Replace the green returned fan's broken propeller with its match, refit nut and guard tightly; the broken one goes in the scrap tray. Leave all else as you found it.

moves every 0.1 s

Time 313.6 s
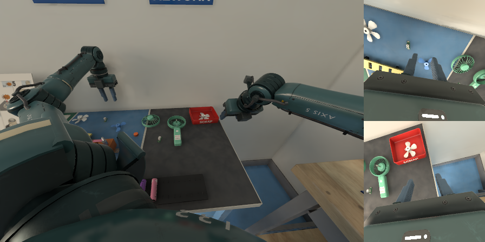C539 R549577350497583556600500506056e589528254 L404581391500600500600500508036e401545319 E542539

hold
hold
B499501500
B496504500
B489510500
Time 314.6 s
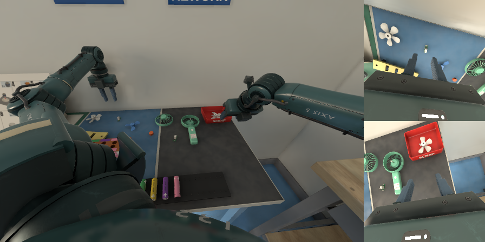C539 R549577350496583556600500506056e591528254 L405581392500600500600500508036e403545320 E542539

B460536500
B461535500
B463532500
B467528499
B473523499
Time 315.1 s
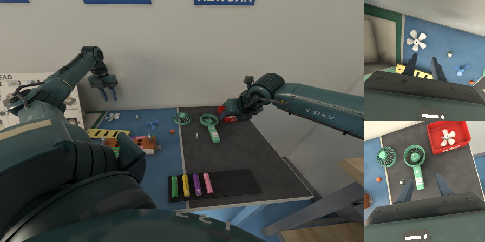C539 R549577350497583556600500506056e591528254 L405581392500600500600500508036e403545320 E542539

B481517500
B489510500
hold
hold
hold
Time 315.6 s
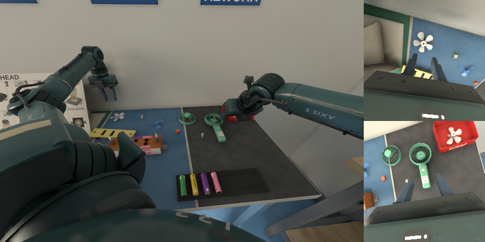C539 R549577350497583556600500506056e588527254 L405581392500600500600500508036e400545320 E542539

hold
hold
hold
L498509501
L497519501
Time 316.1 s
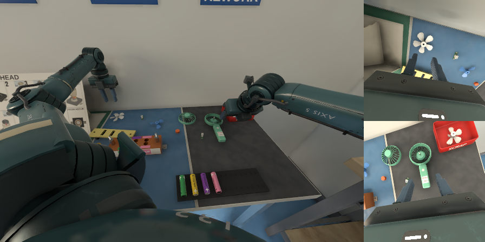C539 R549577350497583556600500506056e588528254 L404583392500600500600500508036e401545320 E542539

L497530501
L498534500
L499532500
L499526500
L500514500
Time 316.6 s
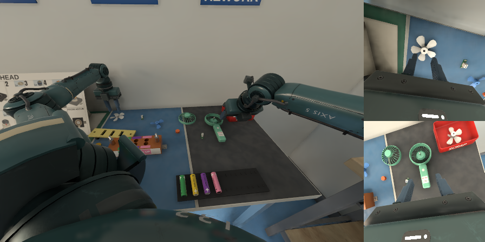C539 R549577350497583556600500506056e589528254 L404598392500600500600500508036e399547318 E542539

L500505499
L500500500
hold
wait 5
L501500501
hold
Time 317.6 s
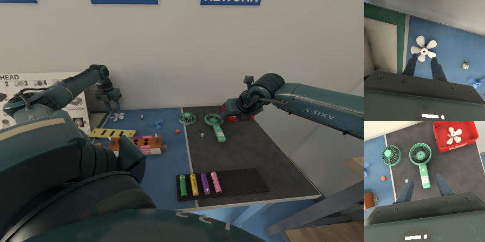C539 R549577350497583556600500506056e589528254 L404599392500600500600500508036e399547318 E542539

L501500500
hold
hold
L499506502
L498513503
L498517504
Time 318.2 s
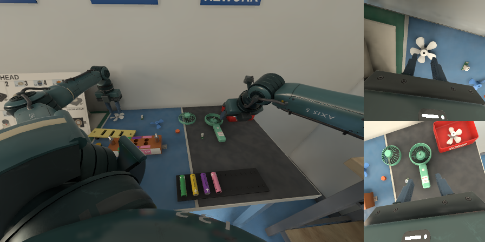C539 R549577350497583556600500506056e588528254 L404601393500600500600500508036e400546318 E542539

L498517503
L499514502
L499511500
L500506500
hold
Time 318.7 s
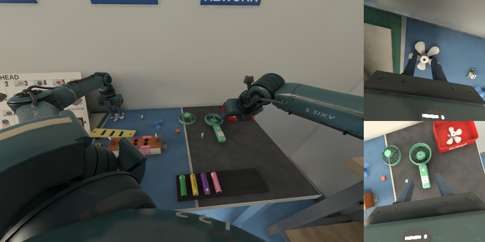C539 R549577350497583556600500506056e589528254 L403608394500600500600500508036e400546319 E542539

hold
L500500500500500500464
hold
hold
hold
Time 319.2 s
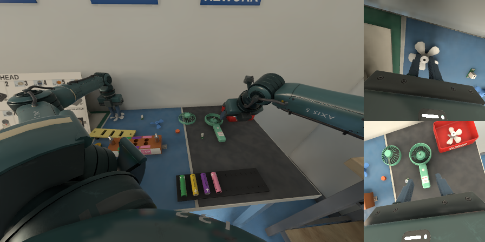C539 R549577350497583556600500506056e589528254 L403608394500600500600500508021e400546319 E542539

hold
hold
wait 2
L500483500
L503466500
L513457499
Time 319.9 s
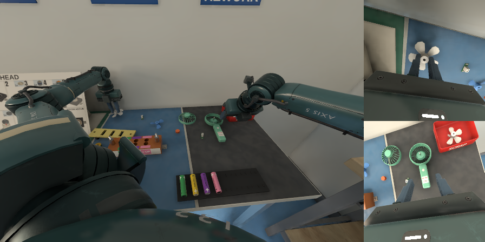C539 R549577350497583556600500506056e589528254 L404599394500600500600500508021e400546319 E542539

L525461498
L540475498
L551489497
L556498496
L556500496
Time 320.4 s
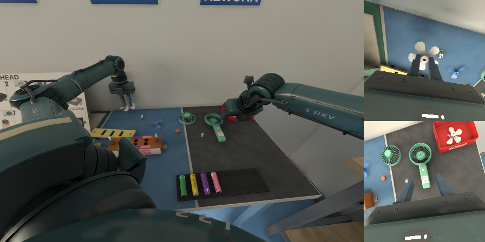C539 R549577350497583556600500506056e588528254 L427590392499600500600501508021e402543321 E542539

L556501496
L557501495
L556501495
Re500500499 L557501496e520485517
L556501496e524481518
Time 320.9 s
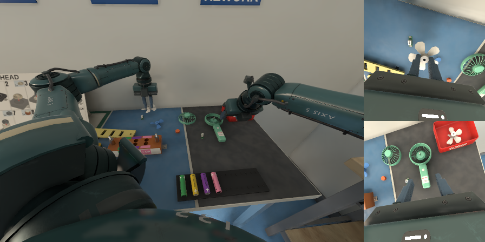C539 R549577350497583556600500506056e589527254 L457590389499600499600501508021e411537329 E542539

L556499496501500499500
L556500495
L557501496
L557500496
L556500496
